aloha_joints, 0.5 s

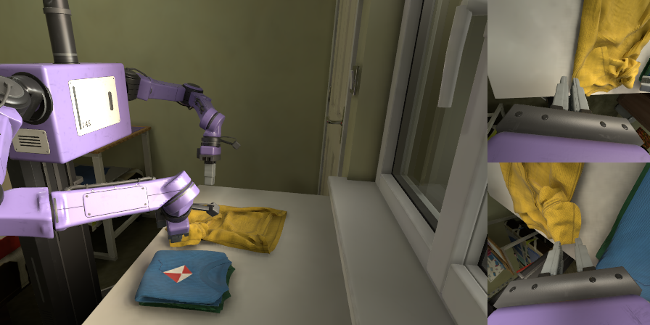R joints 45 52 116 103 -56 -93 -143, 410 -140 814, -30 48 -82, 43 -71 -57, 26. L joints 70 58 92 119 -76 -81 -97, 419 139 848, 1 -28 -96, 0 -96 28, 10. Torso joints 744. Base. Camera 723 -786 1258, -18 93 -33, 98 20 1
[1.226, 1.013, 1.610, 2.083, -1.320, -1.410, -1.687, 0.10, 0.787, 0.913, 2.027, 1.795, -0.972, -1.625, -2.498, 0.27, 0.744, 0.000, 0.000, 0.000]

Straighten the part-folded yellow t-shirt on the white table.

[1.226, 1.012, 1.610, 2.083, -1.320, -1.410, -1.687, 0.10, 0.834, 0.952, 1.921, 2.001, -1.319, -1.583, -2.121, 0.27, 0.744, 0.000, 0.000, 0.000]
